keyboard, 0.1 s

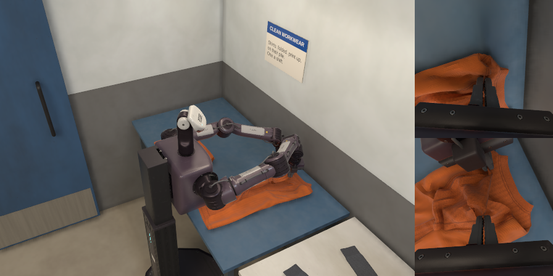R 442 1343 1507, 1 98 22, 100 -2 3, 3. L 457 1413 1628, 32 94 -12, 94 -30 14, 3. Base. Camera 2237, -1 58 81, 100 1 0

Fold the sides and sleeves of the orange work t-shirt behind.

R> a2 f6 s6 x3 L> r3 s2 z3
